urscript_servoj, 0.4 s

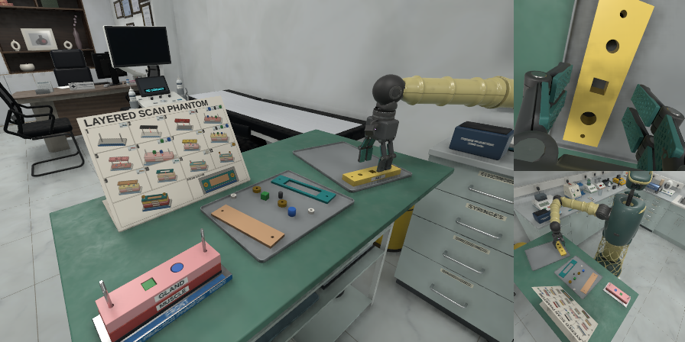R joints 152 93 30 127 -92 -93 -21, 505 -497 61, 0 -1 -100, 83 -56 1, 70. Torso joints 627. Camera 404 385 431, 48 -75 -44, -85 -53 -2
servoj([2.6491, 1.6316, 0.5191, 2.2178, -1.6087, -1.6255, -0.3592])
rq_move(95)
set_torso([0.627])

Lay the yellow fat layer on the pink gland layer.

servoj([2.6317, 1.6306, 0.5027, 2.2176, -1.6283, -1.5992, -0.3578])
